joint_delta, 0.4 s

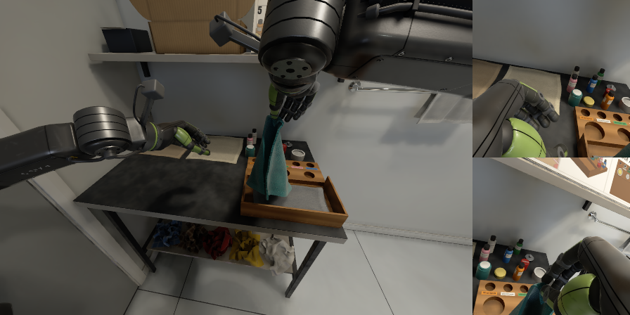R joints 129 20 -87 104 72 -101 107, 472 -28 314, 39 9 -92, 85 -41 32, 0, tips 17 45 121, 20 61 127, 4 57 125, -12 51 122, -27 53 109. L joints 107 68 -83 131 -113 59 -72, 465 151 216, 29 -68 -67, -94 -34 -6, 29, tips 15 -25 124, 21 -69 126, 4 -69 125, -12 -70 121, -28 -72 109. Torso joints 239. Base. Head 8 35. Camera 108 14 445, 81 11 -58, 14 -99 0

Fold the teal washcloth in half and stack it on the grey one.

R515416426409483512560500t502521489i499479492m501492496r500501500l500500500 L430513487548340470692501t500500500i500499499m500500500r500500500l500500500 B500500500 E500501
